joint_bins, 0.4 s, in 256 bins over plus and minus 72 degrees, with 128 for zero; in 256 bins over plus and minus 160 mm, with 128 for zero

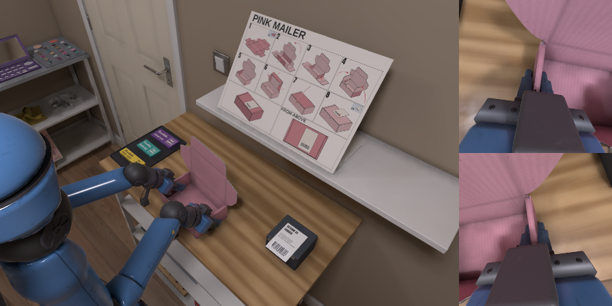R joints -22 -7 98 -21 -56 34, 505 -112 874, 64 -7 -77, -9 -100 1, 13. L joints -20 -6 96 -13 -52 19, 522 97 875, 65 -5 -76, -9 -100 -1, 18. Torso joints 778. Base. Camera 86 -590 1808, 52 50 -70, 69 -72 0

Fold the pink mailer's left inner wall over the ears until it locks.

128 125 138 132 122 123 98 129 124 141 134 118 121 96 129 128 128 128
